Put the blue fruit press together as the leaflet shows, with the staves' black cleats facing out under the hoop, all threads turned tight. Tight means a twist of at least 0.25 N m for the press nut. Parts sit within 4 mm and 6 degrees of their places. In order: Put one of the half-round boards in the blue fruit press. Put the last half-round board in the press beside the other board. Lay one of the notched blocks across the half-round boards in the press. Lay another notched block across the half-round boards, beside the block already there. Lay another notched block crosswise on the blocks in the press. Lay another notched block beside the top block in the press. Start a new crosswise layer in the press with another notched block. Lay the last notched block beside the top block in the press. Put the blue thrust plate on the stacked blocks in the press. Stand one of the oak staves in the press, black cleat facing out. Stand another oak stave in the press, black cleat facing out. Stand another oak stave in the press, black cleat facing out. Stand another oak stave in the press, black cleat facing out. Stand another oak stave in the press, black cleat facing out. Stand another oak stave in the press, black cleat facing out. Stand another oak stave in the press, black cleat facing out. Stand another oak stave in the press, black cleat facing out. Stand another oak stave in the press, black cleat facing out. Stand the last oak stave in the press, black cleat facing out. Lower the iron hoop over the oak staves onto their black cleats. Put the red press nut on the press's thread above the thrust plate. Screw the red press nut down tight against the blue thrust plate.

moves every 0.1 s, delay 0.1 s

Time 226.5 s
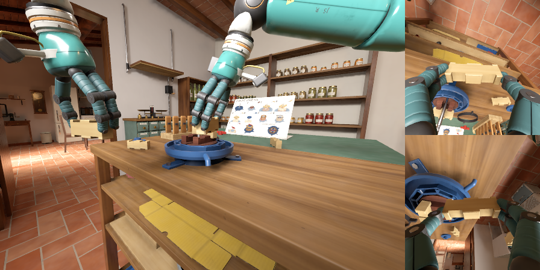C508 R504502341465593515461500408091t500444646i512551647m488551647e593467312 L446503327509597521408500539090t500556646i512449647m488449647e388442256 E486508

B543525433
B538523439
B533520447
B528518454
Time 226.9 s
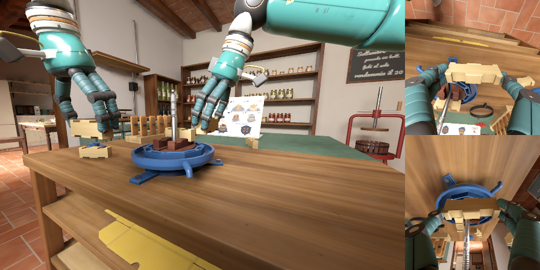C508 R504502341465593514461500408091t500444646i512551647m488551647e594467312 L446503327509597521408500539090t500556646i512449647m488449647e387442262 E486508

B522514464
B515510475
B509506485
hold
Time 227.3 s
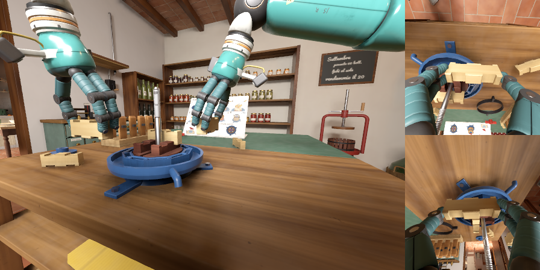C508 R504502341465593514461500408091t500444646i512551647m488551647e594467311 L446503327509597521408500539090t500556646i512449647m488449647e387442261 E486508

hold
hold
hold
hold
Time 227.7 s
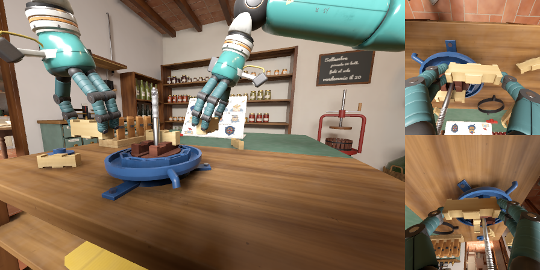C508 R504502341465593515461500408091t500444646i512551647m488551647e594467312 L446503327509597521408500539090t500556646i512449647m488449647e387442262 E486508

R501500493 L507500504
R504500484 L517499507
R507500474 L530497513500499500500
R508500466500499500500 L538497517
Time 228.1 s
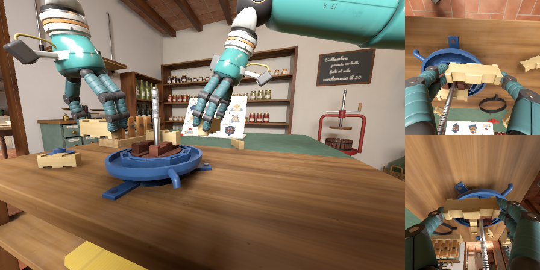C508 R505502337465593515461500408091t500444646i512551647m488551647e596467311 L451503329509597521408500539090t500556646i512449647m488449647e390442264 E486508

R508500465 L539498518
R507501469 L533500515
R505500477499499500500 L523501511501499500500
R503500486 L514502507
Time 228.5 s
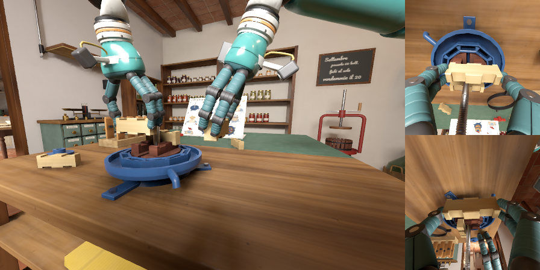C508 R509502322465593515462500408091t500444646i512551647m488551647e601465308 L466503336509597520408500538090t500556646i512449647m488449647e402442275 E486508

R501500494 L506502503500500500500
R500500498 L502501501
hold
L500500500
